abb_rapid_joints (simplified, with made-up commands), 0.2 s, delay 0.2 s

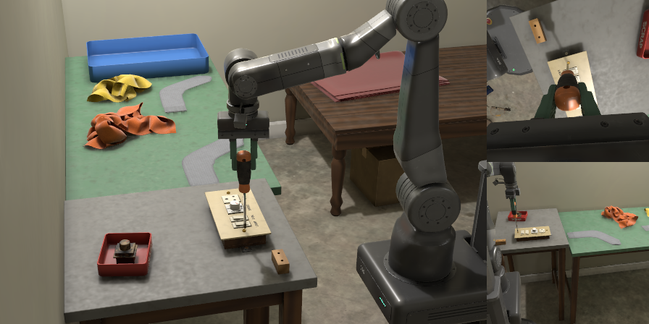R joints 8 16 88 0 77 -88, 453 -125 217, -1 0 -100, 98 -19 0, 31. Torso joints 385. Base. Camera 758 1290 960, -19 -87 -45, -98 22 -1
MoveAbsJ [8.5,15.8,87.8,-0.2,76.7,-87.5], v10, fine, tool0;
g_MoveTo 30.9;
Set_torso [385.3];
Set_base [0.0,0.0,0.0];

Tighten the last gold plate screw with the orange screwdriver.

MoveAbsJ [8.4,16.1,88.4,-0.2,75.8,-103.5], v30, fine, tool0;
g_MoveTo 21.6;
Set_base [0.0,0.1,0.0];
